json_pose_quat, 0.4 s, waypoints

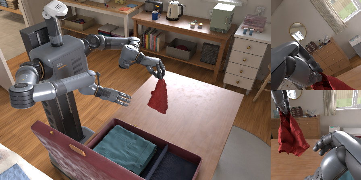R 466 68 229, 20 68 -70, 97 -7 21, 64, tips 17 7 123, 27 87 125, 6 87 125, -16 87 121. L 609 219 345, 52 14 -84, -81 -22 -54, 0, tips 15 -37 124, 24 -50 125, 6 -50 125, -13 -47 121. Base. Camera 1116 -671 1054, -48 62 -62, 80 60 -2
{"right": {"position": [0.466, 0.068, 0.229], "rotation": [0.182, -0.648, -0.657, -0.341], "gripper": 0.064, "thumb": [0.017, 0.007, 0.123], "index": [0.027, 0.087, 0.125], "middle": [0.006, 0.087, 0.125], "ring": [-0.016, 0.087, 0.121]}, "left": {"position": [0.609, 0.219, 0.345], "rotation": [0.225, -0.762, 0.583, -0.171], "gripper": 0.000, "thumb": [0.015, -0.037, 0.124], "index": [0.024, -0.050, 0.125], "middle": [0.006, -0.050, 0.125], "ring": [-0.013, -0.047, 0.121]}, "base": [0.000, 0.000, 0.000]}

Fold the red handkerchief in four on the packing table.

{"right": {"position": [0.479, 0.090, 0.222], "rotation": [0.200, -0.669, -0.602, -0.388]}, "left": {"position": [0.608, 0.213, 0.375], "rotation": [0.224, -0.799, 0.538, -0.148], "thumb": [0.021, -0.073, 0.107], "index": [0.022, -0.029, 0.115], "middle": [0.006, -0.039, 0.120], "ring": [-0.012, -0.047, 0.121]}}
